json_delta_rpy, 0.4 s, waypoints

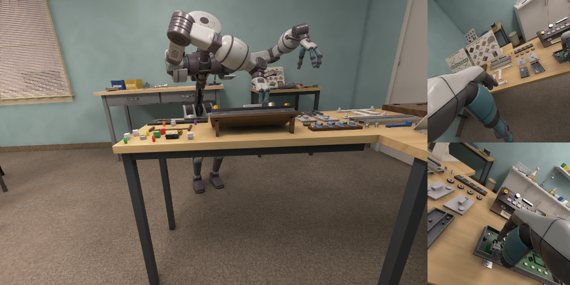R 699 153 805, 5 -1 -100, 91 -41 5, 12, tips 22 37 151, 23 83 155, 9 56 87. L 520 572 1019, 0 0 -100, -100 0 0, 119, tips 22 14 152, 30 -130 154, 6 -130 154. Base. Camera 1595 -400 969, -91 27 -31, 30 95 -5

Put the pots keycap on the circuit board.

{"right": {"position": {"x": -3.0, "y": -6.2, "z": 18.3}, "rotation": {"roll": 0.0, "pitch": 0.1, "yaw": 0.1}, "grip": 0.22, "thumb": {"thumb_x": -1.2, "thumb_y": -13.3, "thumb_z": 3.1}, "index": {"index_x": 0.0, "index_y": -0.4, "index_z": -0.1}, "middle": {"middle_x": -0.5, "middle_y": 0.1, "middle_z": 4.0}}, "left": {"position": {"x": 0.1, "y": -0.4, "z": -0.3}}, "base": {"forward": -0.1, "left": 0.2, "turn_left": 0.0}}
